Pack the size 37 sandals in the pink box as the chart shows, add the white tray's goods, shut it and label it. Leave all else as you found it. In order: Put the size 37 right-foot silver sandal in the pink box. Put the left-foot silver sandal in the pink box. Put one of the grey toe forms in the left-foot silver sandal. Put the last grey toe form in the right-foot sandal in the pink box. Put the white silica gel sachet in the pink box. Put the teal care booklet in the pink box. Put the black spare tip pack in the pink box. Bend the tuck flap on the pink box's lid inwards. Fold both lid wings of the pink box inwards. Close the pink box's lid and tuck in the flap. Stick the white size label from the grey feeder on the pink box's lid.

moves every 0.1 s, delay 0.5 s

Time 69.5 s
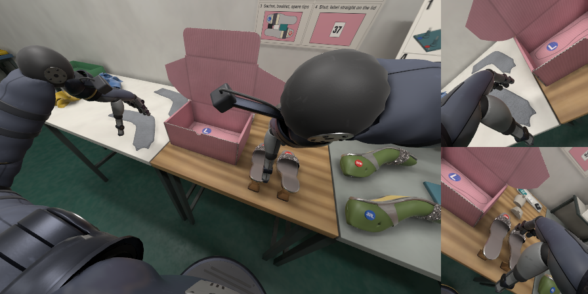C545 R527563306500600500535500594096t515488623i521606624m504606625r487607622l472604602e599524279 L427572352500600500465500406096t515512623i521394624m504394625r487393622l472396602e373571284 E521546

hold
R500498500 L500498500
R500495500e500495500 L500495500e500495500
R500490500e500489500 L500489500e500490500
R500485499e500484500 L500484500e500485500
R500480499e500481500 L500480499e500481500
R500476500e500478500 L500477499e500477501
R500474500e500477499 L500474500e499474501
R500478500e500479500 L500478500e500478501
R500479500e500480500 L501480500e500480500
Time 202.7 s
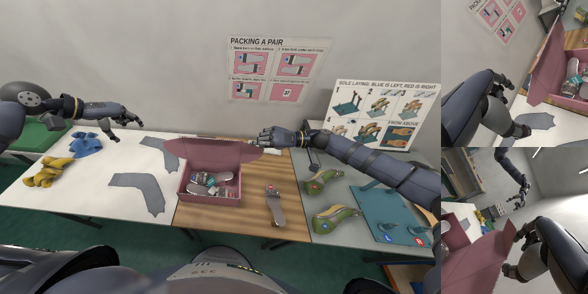C550 R537610347436568535424443470029t515516624i515577625m506544575r490540566l478539559e622572275 L421591345514598510423517439051t515499625i516410626m506456574r490460566l478461560e363565257 E506550

R504505509494489487500e474488527 L508509509503518498500i500503500
R503516508495491489500e474498523 L507508509503518498500t500497500
R501519505497494492500 L506508510503518498500t500497500i500502500
L506508510503518499500t501499500i500503500
R501502500 L506507509503518499500t501491499i501511499m500500499r500500499l501500498
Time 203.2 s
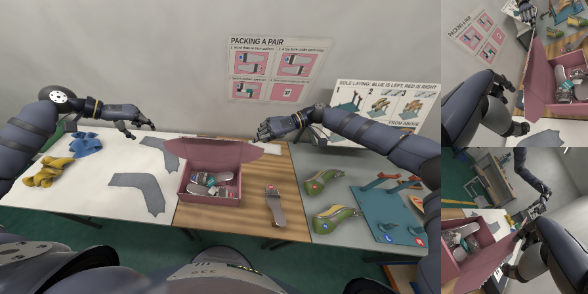C550 R540609352452587513417460460029t515516624i515577625m506544575r490540566l478539559e612561290 L428597350522597510408524469041t515493625i515416626m506456574r490460566l478461560e372580271 E506550

R501500499500500500500 L506506508503517499500t500498500i500503500m500500501r500500501l501500500
L506507509503517498500t500490499i500508499m500500499r500500498l500500499
L506508510503518498500t500501500i500495500m500500501r500500501l500500501
L506508510502518499500t500501500i500496500
L506507510502518499500r500500501e520491525
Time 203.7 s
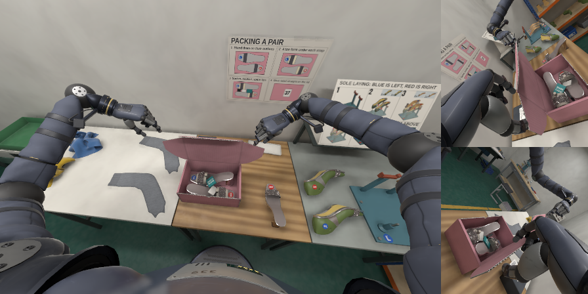C550 R542616354464593502418469452029t515516624i515577625m506544575r490540566l478539559e605561297 L431602356529596507404528503035t515489625i515420626m506456574r490460566l478461560e382586285 E506550

L506507509503518499500t500500501i499500500e518486524
L506507509503518498500t500499500i500501500e519484524
L506513508503516498500t500496500i500503500e519486522
L505523507502513499500t500499500i500501500e518489517
L503523505502509500500
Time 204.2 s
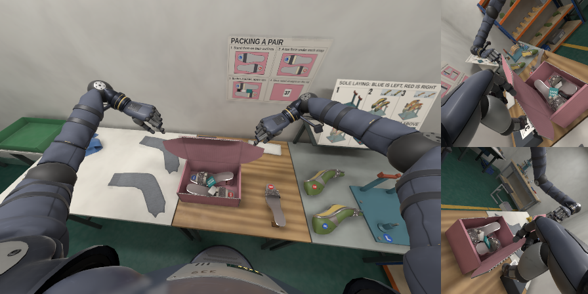C550 R542616354464593502418469452029t515516624i515577625m506544575r490540566l478539559e605561297 L435606361534594501412531536030t515484624i515422625m506456574r490460566l479461560e394584299 E506550

R500500500 L501512502
hold
hold
hold
hold
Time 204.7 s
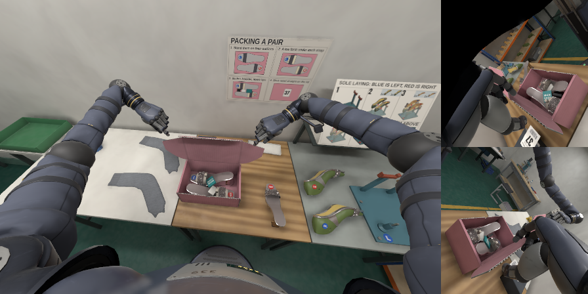C550 R542616354464593502418469452029t515516624i515577625m506544575r490540566l478539559e604561297 L438614365536593495427531561027t515482625i515424625m506456574r490460566l479461560e403578309 E506550

R500512502499500500500 L499512502499501500500
R500524504498499500500 L499524503498502500500
R499530504 L500529504498502500500
R499527504498500500500t500502500i500498500 L500527504498500501500t500499500
R500517502496507500500t500506500i500494500m500500499 L500517502496494501500t500494499i500505500m500500499r500500499l500500499
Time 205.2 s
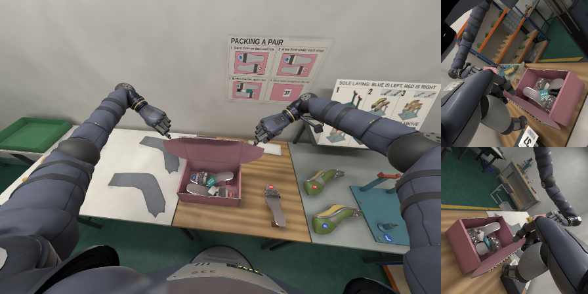C550 R542616354464593502418469452029t515516624i515577625m506544575r490540566l478539559e604561297 L438616365536593496429530563028t515483625i515424625m506456574r490460566l479461560e404578309 E506550

R500505500495514501500t500503500i500497500m499500500 L500505500495487501500t500497500i500503500m500501500r500499500l501500500
R501499498495517501500t500506499i500494499m500500499 L499499498495483501500t500494499i500506499m500500499r500500499l500500499
R500498496495517500500t501515497i502485497m500500497r500500497l501500498 L499499497495482501500t501486497i502513497m500500497r500500497l500500498
R499499494496517500500t500499500i500501500m500500501r499500500l501500500 L499500495496482501500t500501500i500499500m500500501r500501500l500500501
R498500492498518500500t500497501i499504501m500500501r500500501 L500500492498482500500t500503501i500497501m500500501r500500501l500500501e465514468
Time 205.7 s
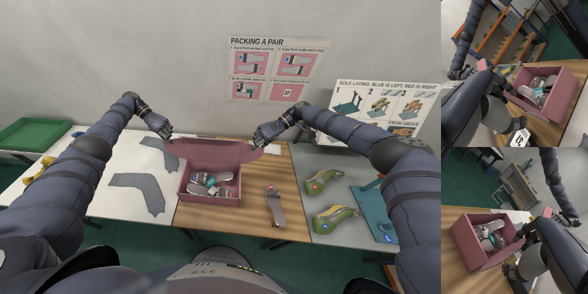C550 R541628356464593499418467454028t515517624i515576625m506544575r490540566l478539559e599568299 L438628366536593492429533562027t515482625i515424625m506456574r490460566l479461560e412579313 E506550

R498500490499519500500t500492502i498509502m500500502l500500501 L500499489499482500500t501507502i499494502e465512464
R498499488499518500500t501495501i499505501 L500499488500482500500t502505501i499496501e469510465
R497499488499518500500 L501499488500481500500
R497500489500518500500t503498501 L502499489499481499500i499498500
R496499490500518500500t503499500 L502499490499481499500
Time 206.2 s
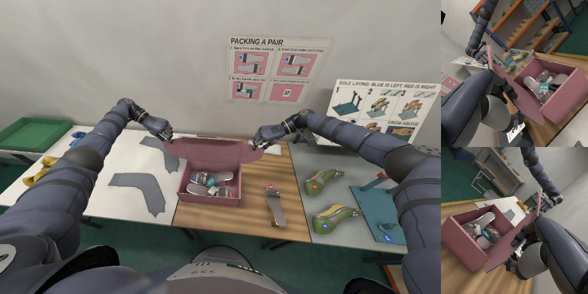C550 R541628354464593503407464488018t514524624i516570625m506543574r490540565l479539559e610567291 L437628365536593496412535531018t514476624i516430625m507457574r490460565l479461559e398586301 E506550

R495499491499519500500t504500500i499500499 L502499490499482500500t504500500i498498500
R495500491499519500500 L503499490499482500500t505500500
R494500491499518500500t505501500i499499499 L504500490499481500500t506500500
R493499491499518501500t503504500i500495500 L504500490499481500500t506500500
R492499492499518501500t503510498i501489498m500500498r500500498l500500498 L504499491499481499500t505499500i499501500
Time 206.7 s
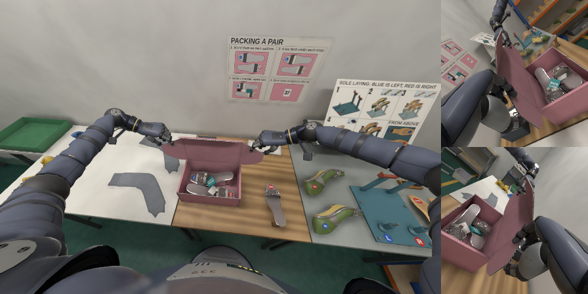C550 R540628349467593513408465518025t513519625i515574626m506543574r490540566l479539559e621564280 L438628360535593506406535502023t512481625i516428626m507456574r490460566l478461560e383590283 E506550

R492499493499518501500t503518496i502481496m500500497r500500497 L505500492499481499500
R493499494499519501500t503520495i502480495m500500497l501500497e480461521 L505500492499481499500t504499500e486480484
R493499494498519501500t504512498i501489498m500500497r500500497e480475518 L505501492498481499500t503494500i500507499m500500499r500500499l500500499
R493500494498519500500t505504500i500497500m500500497r500500497l501501497e482486516 L506501492498481499500t503492499i500510498m500500497r500500497l501500497
R492500494499518500500t505500501i499502501m500500497r500500497e487493513 L507501492498482499500t504493499i500509498
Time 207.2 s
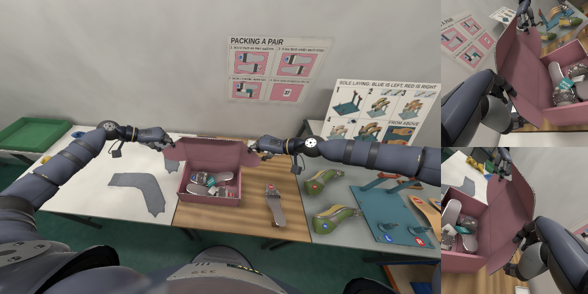C550 R536628345472593522420465548023t513521624i515574625m506543574r490540566l479539559e622550281 L440628355531594515411534470023t512479624i515426626m507456574r490460566l478461560e374585269 E506550

R491500495499517501500t506497501i499504501m500500497r500500497l500500498e488502512 L508501492498483499500t505496500i500506499m500500497r500500497
R490500495499517501500t506496501i498505501m500500497r500501498l500501498e489508511 L509500493498483499500t505498500i500503499m500500497r500500497l500499498e501508492
R489500496499518501500t506495501i498505501m500501499l500501499e489514512 L510500493499482498500t504499500r500499498e506524488
R488500496499519501500i498506501m500500501r499501501l500500501e488519513 L511500494499481498500i499502500m500500499r500499500e511534487
R488500497499519501500t506495501m500500503r499500502l500499502e487523513 L511500495499480499500t504500500m500500501l500500501e516540488
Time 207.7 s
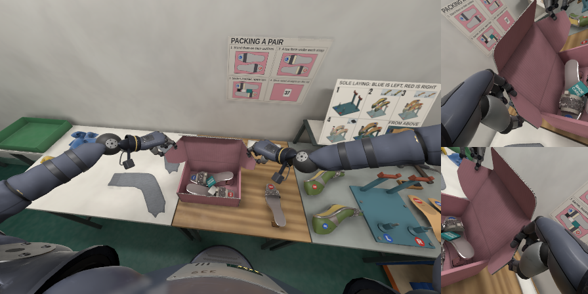C550 R532628341479594528444465575009t509530623i517563624m506543569r490540561l479540555e613538290 L444628351525594523429534438019t510476624i516428625m507456571r490460563l479461557e368576263 E506550

R488500499499519502500m500500503r500500503l500499503e485526513 L511500497499480499500t504499500m500500502e522543490
R489500500499519502500i498506500m500500503r500500503e481523514 L511500497499480499500r500500501
R488500500500519502500m500500503l501500502e474518517 L511500498499481499500t505499501i499502500
R488500501500519502500i498506501r500500502 L512500499500481498500t505500501i499501500m500500501r500500501l500500501
R488500502500520501500l500500501 L512500499500481499500
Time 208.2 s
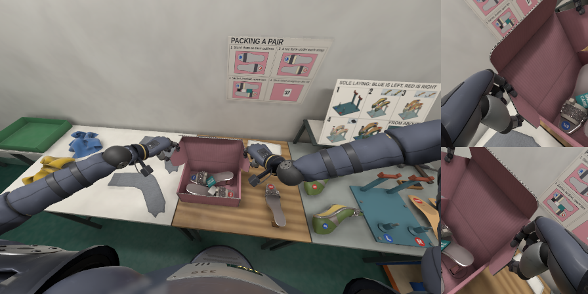C550 R527627339487594532469466588012t509527623i517565625m506544567r490541560l479540554e607546296 L449628347520594528450534420019t511477624i516428625m507456569r490459561l479460555e372588258 E506550

R488500503500520500500t507496501m500500501 L512501500499481500500m500500501r500500501
R492500503500514500500l500500501 L509500500500486500500m500500501r500500501l501501501
L504500500500493500500
Rr500500501 L500500500m500500501r500500501
hold
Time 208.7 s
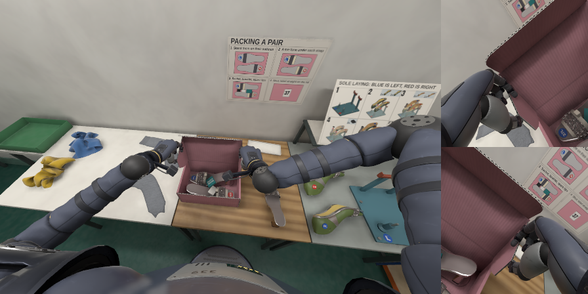C550 R520628339495594534501466594013t508526623i517565624m506544572r490541564l479540557e594557305 L455628346512594533482534408020t509477624i516429626m507456571r490459563l478460557e388610255 E506550

R501501500m500500501 Lt506500500
R501505493506501500500 L498504494505499499500
R500510484513501499500e485518503 L497510484513499498500
R499514479517501499500e479525503 L497514478517499497500
R499516478518501499500e480534499 L497516478518499497500
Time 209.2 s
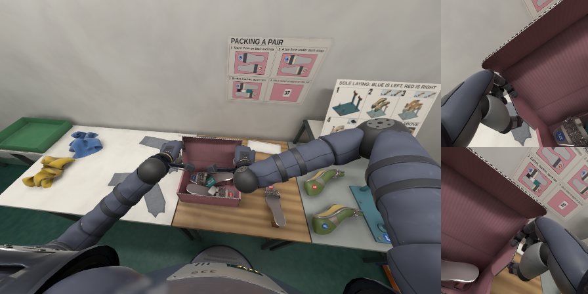C550 R517628340500594534515466593015t508525623i517565625m506544572r490541565l479540558e587560307 L458628346507594534496534406020t509478624i517429626m507456572r491459564l479461558e396616256 E506550

R499517479518501499500e484542494 L497517479518499497500
R498519481518500499500e497558481 L497518481518499498500
R499517486515500499500e507557474 L498516486516500498500
R502513490510501499500e507540477 L499512490511500499500e541506457
R502510493508500499500e504526483 L498509493508500499500
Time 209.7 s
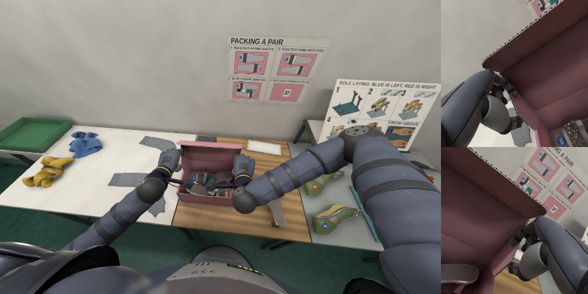C550 R517633332503582557514443581015t508526623i517566625m506543573r490541565l479540558e580570308 L457633338509582556498557418020t509478624i517429626m507456572r491459564l479461558e396617236 E506550

R501509495507500500500e503522485 L496505496509499499500e546505471
R501509495507500500500e503521484 L497507496508499499500e550504474
R502511494508500498500e502523482 L498516493505499500500e526500485
R502515492511501496500e500528477 L498521491508499501500e477495505
R501518492513501496500e498530474 L497521491513500501500e447492522
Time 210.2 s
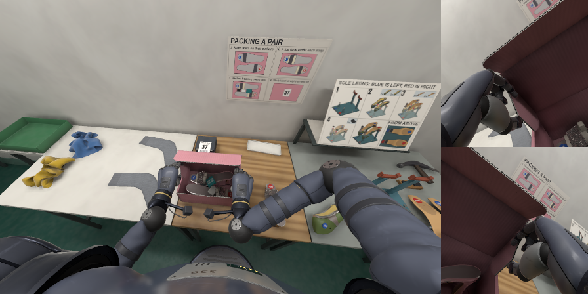C550 R516639326504569572512428568015t508525623i517567625m506544573r490541565l479540558e580592299 L456638333511568572498573432020t509479624i517429626m507456572r491459564l479461558e413620211 E506550

R499521492515501495500e495530472 L495523492515500502500e457495528
R500522492516501494500i498504500e493530470 L495524492516499503500m500500501l500500501
R503520492514500492500t507498501i498504500e495523474 L497521494514500505500i499501500r499500501
R504515494510498490500t506497501i498505500m500500501r500500501l500499501e499515481 L498517496511502507500t506502501i498500500
R503509497505495488500i498506500e508505488 L497511498506504510500i498499500m500500501r500500501l500500501
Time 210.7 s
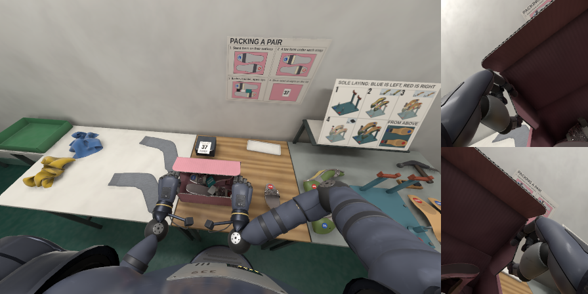C550 R516646322509553585507415552017t508524623i517567625m506544573r490541565l479540558e580606288 L455646328508552585496585448020t509477624i517428626m507456572r491459564l479461558e413619208 E506550

R503503499500493486500t506495501i498507500e517498493 L496506500502506513500t504503500i498498499r500500501
R503500499498492485500t506496501i498506501e522495495 L496502501501508515500t504503500
R503500499498491484500t505495501i499505501e522494496 L497501501501508516500t504504500i499499499
R503501500498491484500i500502501e522492495 L497501500501508516500i500499500
R503501500498491485500i501500500e521492495 L497501500501508515500t501505500
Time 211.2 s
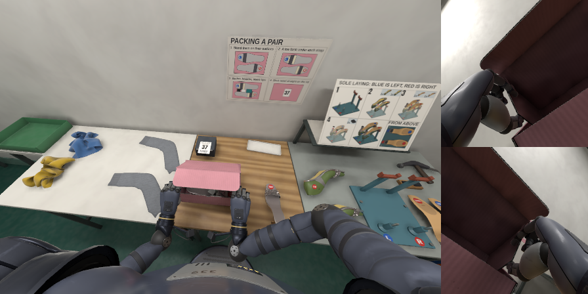C550 R517653319514535593491407536019t510523624i516569625m506543574r490541566l478539559e579615277 L454653326506535594483593467021t512478624i516427626m507456574r490459565l479461559e405619218 E506550

R502501500499494490500t500496500 L498501501500505510500
Rt498494500 L500500501500502503500t500504501
Rt498495500i500499500 Lt500503501
Rt498495500 L500500500
R501500498t498494501i500501500 L499500498t499499500i500502500
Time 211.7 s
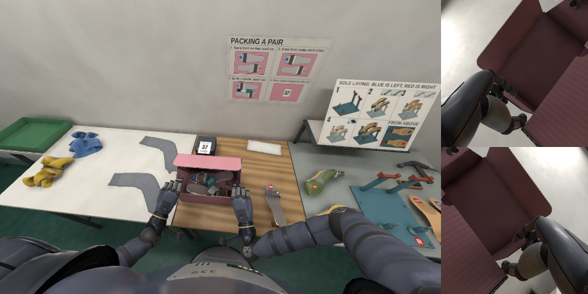C550 R518653319510535593460416536025t519521624i515576626m506544574r490541566l478539559e591612274 L452653326510535593453584474024t516480624i515425625m507456574r490459566l479461560e395614222 E506550

R508493485499500500500i500501500e515502483 L489495487498501500500t500495499i501505499
R516485471497502501500t500494500i500503500e525500475 L478490474496502500500t500487498i501512498m500500497r500500498l500500498
R518482478492505502500t500498500i500504500 L478494481491504499500t501476494i502522494r500500497l501500497
R515484497487507502500t500500499 L484501498487505499500t499501501i499498501m500500501r500500501l501500500
R513486512485508502500t500498500i499506500 L488506512484506499500t499500502i499497503l500500502
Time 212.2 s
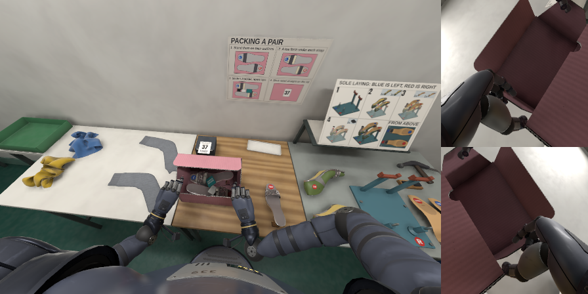C550 R519653318509535593456417536030t515515625i515576626m506544574r490541566l478539559e592611274 L452653325511536593450583474026t516483625i515426625m507456574r490459566l479461560e393613222 E506550

R513487515485509503500t500498500i499504500 L489509516483507499500t499505503i499495503r500500502l500500502
R513487513485509503500t500494500i500507500 L490507517483507500500t500497500i500503500
R513486511485508502500t500497500i500503500e509488505 L492505517483506501500t500494500i500506500
R513485511485508502500t500492500i500507500e508487508 L496501522483506504500
R512485513484509503500t500496500i500504500e506488508 L499498528484506506500t500496500i500505500
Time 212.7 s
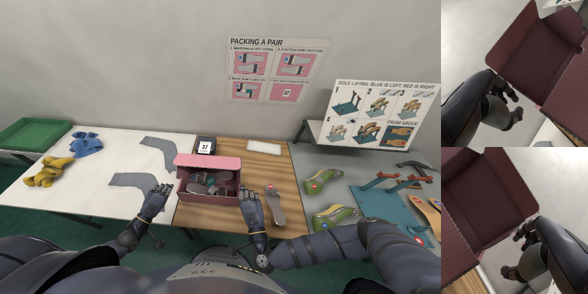C550 R527646313516552584463424554035t515512624i515581626m506544574r490541566l478539559e603608267 L443653321518552583448577463012t515472624i515434625m507457574r490460566l479461559e380599223 E506550

R508484515483507503500t500493500i500507500e504488510 L501495534485505508500t500496500i501506500
R503480516483505503500e502487514 L503494536485505509500t500496500i501506500
R496475517483502504500t500496500e498486519 L504494536485505510500t500496500i501506500e502501536
R489472518483500505500e495484523 L503493536485505510500t500496500i501506500e508508535
R485471518483498505500e491483525 L504493536485505509500t500496500
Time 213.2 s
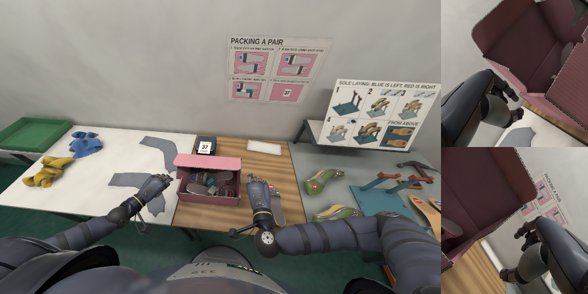C550 R535639319525574562477442579048t515504625i515589626m506544574r490541566l478539559e608602270 L440656331524576560440560448003t515466624i515440626m507457574r490460566l479461560e372591238 E506550

R484470518483498505500e489482526 L505494536486506509500t500495500
R483470519483498505500e487482527 L506495536486506510500t500492497i501509497m500500499l500500499
R483470519483497505500 L509495535486506509500t502481492i503519492m500500497r500500497l500500498
R482470519482497506500 L517495529486509508500t503472487i505527486l501500497
R478472518483498506500 L525496522487511506500t505466482i507533480m500500497r500500497
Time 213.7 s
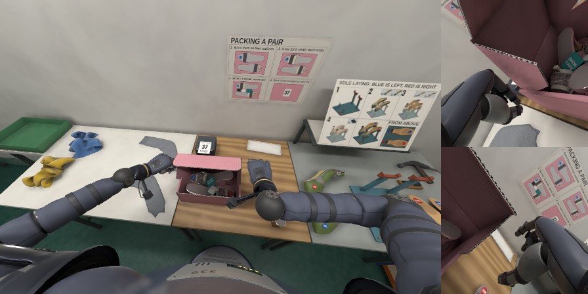C550 R532626327521592534483469594055t515499625i515594626m506544574r490541566l478539559e607593280 L441653350513593535426532441000t515461625i517448626m507456574r490460566l479461560e375594257 E506550

R468479515485500506500 L534498514489513504500t506466482i507533480m500500497r500500497l501499497
R457487512487501506500 L540500508491515502500t506468484i506530482m500500497r500500497
R450492509488502506500e454494524 L543501503491516500500t507470485i506529483m500500497r500500497l500500498
R450497507490503505500e457490521 L544501502492516499500t507473487i505527485m500500497r500500497l500500498e537497532
R459509501492503504500e469493513 L546501501492516499500t506479491i503520490m500500497r500499498l500499498
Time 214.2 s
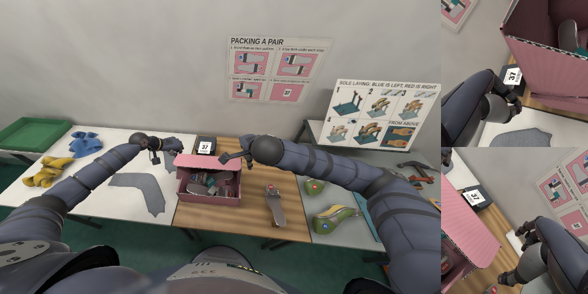C550 R521610336510599504480498598055t515499625i515594626m506544574r490541566l478539559e597584294 L449651366502600508415506448000t513458624i517451625m507456571r490460563l479461557e389598282 E506550

R470520496494502504500e480502505 L546501501492516499500l500499499
R484516495 L547501501492516499500t506477490i504522489m500499500
R496506497 L547501501492516499500t508464479i507536476m500499499r499499499l500499499
R501501499 L543508499492515499500m500499498
L537516496493513499500i508535477r500499498l500499498
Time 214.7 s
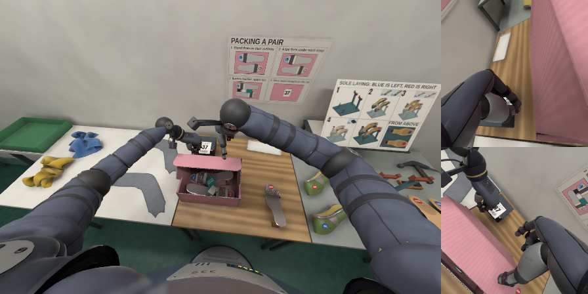C550 R495609339500598481484519597055t515499625i515594626m506544574r490541566l478539559e576580306 L475652368501599489402499479000t512458624i518451625m507456566r490459559l479460553e410598301 E506550

R500500500 L522524490496508500500t507501502i499496502r500499499l500500499
L506528486t510479488i503515489
L497521489t508494499i500502499m500501500
Lt507509505i498488505m500502503r500501502l501501502
Lt507505503i498491504m500502505r500501504l501501504
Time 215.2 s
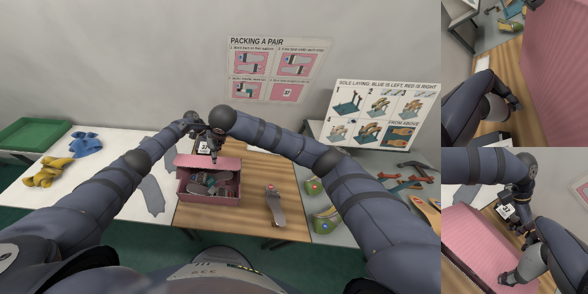C550 R491612338498598480484520597055t515499625i515594626m506544574r490541566l478539559e572582306 L495655367498597476400500505000t509444617i520468617m507454564r490458557l478458552e440592314 E506550

Lt507510504i498487505m500502506r500501505l501501505
Lt507508503i498489504m500501506r500501505l500501504
L500500500t511471483i505524483m500500503r500501502l500501502
R499504498 Li506525482m500500497r500499497l500500498
R498513493502499500500 Li505522484m500500497r500500497
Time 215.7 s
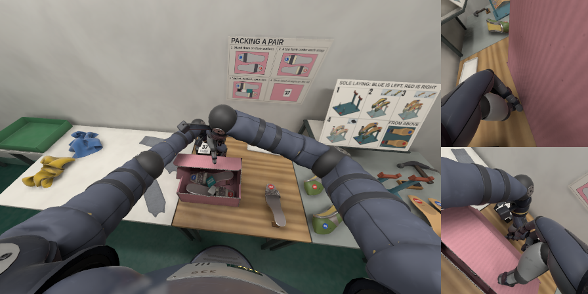C550 R492612339498598480484520597055t515499625i515594626m506544574r490541566l478539559e573582306 L497663363497597475400499507000t508450621i519461621m507456566r490459559l479459553e444595312 E506550

R499520488505499500500 Lt507510505i497485507m500501499r500500499l501499499
R499521484508500499500 Lt507507505i497487507m500501501r500500502l501500501
R499521482510500499500 Lt507509505i498487506m500501502r500500503l500500502
R498521482512500499500 Lt507508503i498489504m500501502r500500503l500501503
R498522484512500499500 Lt507507503m500501503r500501503
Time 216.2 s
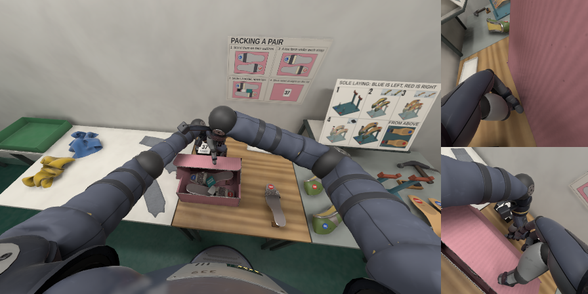C550 R491614337498598481483519597055t515499625i515594626m506544574r490541566l478539559e573584305 L497663363497597475400499507000t508445618i520468617m506455569r490459560l478460555e443595312 E506550

R499524486512500499500 Ll500501502
R499523489512500499500t500502500 Lm500500502
R500519493513500499500e499508494 Lr500500501
R500515496513500498500 Lt508506503m500500501
R500513498513500498500t500502500 Ll501500501
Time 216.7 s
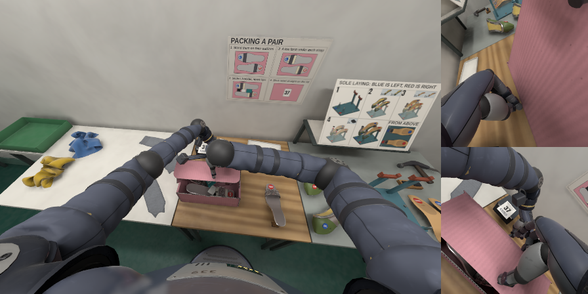C550 R491626329500600500483500599056t515498625i515594626m506544574r490541566l478539559e575591301 L497663363497597475400499507000t507451621i518459622m506457572r490459564l479461558e443595312 E506550

R499515499513500499500
R500517499513500499500t500503500
R500519499513500499500
R501522500513500499500e495510494
R501523504509500499500t500505501e496507496
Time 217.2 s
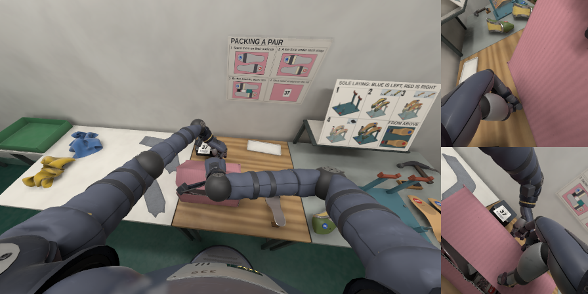C550 R490635326502597523483478596056t515498624i515594626m506544574r490541566l478539559e575597297 L497664363497597475400499507000t507452622i518459622m506457574r490460566l478461559e443595312 E506550

R502519508501501499500m499501503
R502516511494501500500t499507501m499501504
R502513511490500501500t499509501m500500504
R502511508488500501500t499510501
R502511507488500501500t499510501m500500502
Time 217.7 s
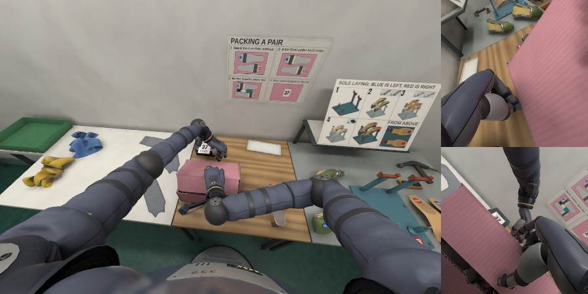C550 R490644326503590543482458589057t515496624i515594626m507543570r490541566l478539559e573602295 L497663364497597476400499507000t507452622i518458622m506457574r490460566l479461560e443595313 E506550

R501511506487500501500t498510501
R501511504487500501500t498511501e503496502
R501510502490500501500i501498500e502496502
Rt499508501i501496501m500500499
R502504503497501500500t499511501i501491501m500499497r500500498l501501498
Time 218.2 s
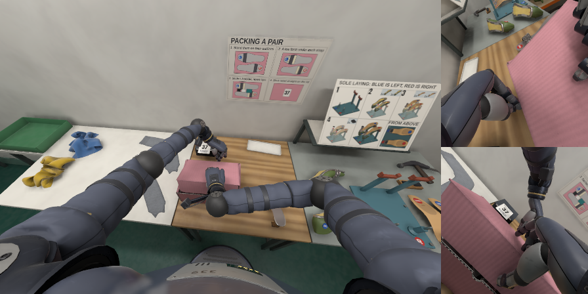C550 R490652328502597524483477596059t516496624i515595626m506544575r490541566l478539559e574602294 L497663363497597475400499507000t507452622i518458622m506457574r490460566l479461560e443595312 E506550

Rt499510501i501492502r500500497
Rt499509501i501493501m500500497l501500497
R501504503498500499500t499508501i501495501m500500497r500500497l500500498
Rm500500497l500500498
Rm500500497r500501498
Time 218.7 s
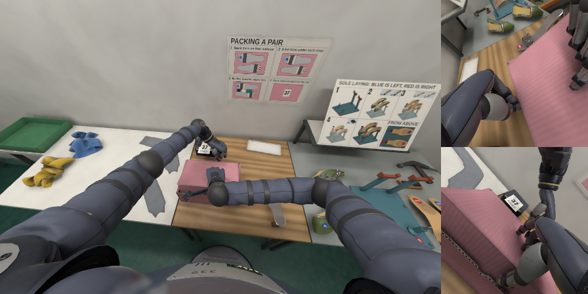C550 R490654327500599514483486598059t516497624i514597625m506543575r490541565l479539559e575601294 L497663363497597475400499507000t507452622i518458622m506457574r490460566l479461560e443595312 E506550

Rt499508501l500501499
Ri501496501
hold
Rt499508501l500500501
hold
R502503502t499509501i501495501
